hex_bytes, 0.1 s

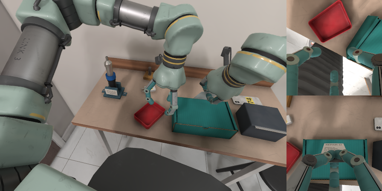R 229 336 332, 7 87 49, 79 25 -55, 0, tips 0 -5 146, 5 4 147, -7 4 146. L 67 354 298, -8 99 -10, 68 13 72, 60, tips 0 38 147, 33 -19 147, -32 -19 146. Base. Camera 1310, 0 73 69, 100 0 0

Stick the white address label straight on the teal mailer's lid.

7FB80380C800800800CD380080080080080080080080080080080080080080080093A800800800800800800800800800800800800
